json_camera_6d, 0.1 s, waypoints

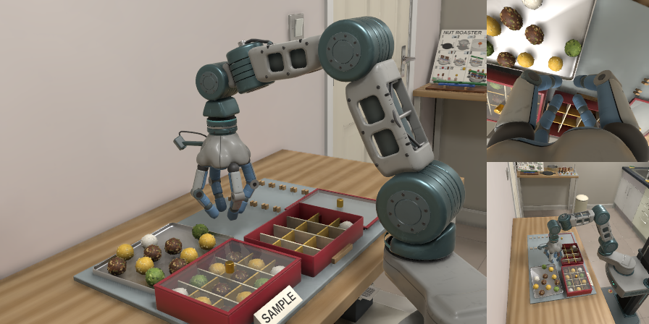R -34 94 1108, 5 96 26, 91 -15 39, 35, tips 0 -28 157, 27 0 157, 0 27 157, -27 0 157. Base. Camera 520, -5 -95 -30
{"arm": {"position": [-0.034, 0.094, 1.108], "rotation": [-0.418, -0.219, 0.881, 0.907, -0.151, 0.393], "gripper": 0.035, "thumb": [0.000, -0.028, 0.157], "index": [0.027, 0.000, 0.157], "middle": [0.000, 0.027, 0.157], "ring": [-0.027, 0.000, 0.157]}, "base": [0.000, 0.000, 0.000]}

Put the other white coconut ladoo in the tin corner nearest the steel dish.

{"arm": {"position": [-0.142, 0.102, 1.105], "rotation": [-0.483, -0.220, 0.848, 0.876, -0.114, 0.469], "gripper": 0.035, "thumb": [0.000, -0.027, 0.157], "index": [0.027, 0.000, 0.157], "middle": [0.000, 0.026, 0.157], "ring": [-0.026, 0.000, 0.157]}, "base": [0.000, 0.000, -0.001]}
